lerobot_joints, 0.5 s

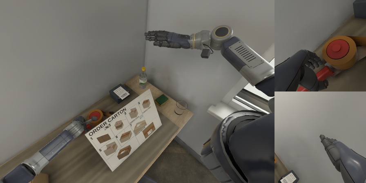R joints 78 83 -78 82 140 -55 -63, 544 -302 502, 37 44 -82, 53 63 57, 28, tips 56 104 74, 26 141 100, 4 153 102, -18 145 97, -39 123 85. L joints 42 43 -102 66 8 -45 77, 547 179 56, 2 -5 -100, -97 -23 -1, 47, tips 15 -16 124, 21 -78 126, 4 -77 125, -13 -78 122, -27 -80 109. Torso joints 773. Base. Head -20 50. Camera 107 -28 830, 60 -22 -77, -34 -94 0
{"right_j1.pos": 78.0, "right_j2.pos": 82.6, "right_j3.pos": -78.3, "right_j4.pos": 82.0, "right_j5.pos": 140.1, "right_j6.pos": -54.9, "right_j7.pos": -62.5, "right_grip.pos": 29, "right_thumb_x.pos": 56.0, "right_thumb_y.pos": 103.8, "right_thumb_z.pos": 74.4, "right_index_x.pos": 26.1, "right_index_y.pos": 140.9, "right_index_z.pos": 100.3, "right_middle_x.pos": 3.9, "right_middle_y.pos": 153.0, "right_middle_z.pos": 102.1, "right_ring_x.pos": -18.0, "right_ring_y.pos": 145.1, "right_ring_z.pos": 97.4, "right_little_x.pos": -39.4, "right_little_y.pos": 122.9, "right_little_z.pos": 85.0, "left_j1.pos": 42.4, "left_j2.pos": 43.4, "left_j3.pos": -102.4, "left_j4.pos": 66.4, "left_j5.pos": 7.9, "left_j6.pos": -45.3, "left_j7.pos": 77.1, "left_grip.pos": 49, "left_thumb_x.pos": 14.8, "left_thumb_y.pos": -15.8, "left_thumb_z.pos": 124.4, "left_index_x.pos": 21.4, "left_index_y.pos": -77.7, "left_index_z.pos": 125.7, "left_middle_x.pos": 4.1, "left_middle_y.pos": -77.2, "left_middle_z.pos": 125.4, "left_ring_x.pos": -12.5, "left_ring_y.pos": -77.8, "left_ring_z.pos": 121.8, "left_little_x.pos": -27.5, "left_little_y.pos": -79.8, "left_little_z.pos": 108.9, "t1.pos": 773.2, "forward.pos": 0.0, "left.pos": 0.0, "turn_left.pos": 0.0, "pan.pos": -20.0, "tilt.pos": 50.0}

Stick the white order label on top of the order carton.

{"right_j1.pos": 77.9, "right_j2.pos": 82.8, "right_j3.pos": -78.3, "right_j4.pos": 81.9, "right_j5.pos": 140.2, "right_j6.pos": -55.0, "right_j7.pos": -62.4, "right_grip.pos": 30, "right_thumb_x.pos": 56.0, "right_thumb_y.pos": 103.8, "right_thumb_z.pos": 74.4, "right_index_x.pos": 26.6, "right_index_y.pos": 143.7, "right_index_z.pos": 96.2, "right_middle_x.pos": 3.9, "right_middle_y.pos": 152.8, "right_middle_z.pos": 102.2, "right_ring_x.pos": -18.0, "right_ring_y.pos": 145.3, "right_ring_z.pos": 97.5, "right_little_x.pos": -39.3, "right_little_y.pos": 122.8, "right_little_z.pos": 85.1, "left_j1.pos": 46.6, "left_j2.pos": 50.0, "left_j3.pos": -101.8, "left_j4.pos": 80.6, "left_j5.pos": 15.1, "left_j6.pos": -55.8, "left_j7.pos": 73.2, "left_grip.pos": 49, "left_thumb_x.pos": 15.0, "left_thumb_y.pos": -15.4, "left_thumb_z.pos": 124.3, "left_index_x.pos": 21.3, "left_index_y.pos": -77.8, "left_index_z.pos": 125.6, "left_middle_x.pos": 4.1, "left_middle_y.pos": -78.2, "left_middle_z.pos": 125.4, "left_ring_x.pos": -12.6, "left_ring_y.pos": -77.7, "left_ring_z.pos": 121.7, "left_little_x.pos": -27.2, "left_little_y.pos": -79.7, "left_little_z.pos": 109.5, "t1.pos": 772.0, "forward.pos": 0.0, "left.pos": -0.2, "turn_left.pos": 0.0, "pan.pos": -20.2, "tilt.pos": 50.0}
